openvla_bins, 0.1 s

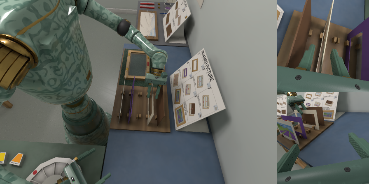R -156 287 603, 76 -37 54, 63 63 -45, 110. L 79 23 832, -16 96 21, -98 -14 -11, 35. Base. Camera 799, 4 -60 -80

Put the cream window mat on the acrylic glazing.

128 128 128 128 128 128 255 128 128 128 128 128 128 1 128 128 128
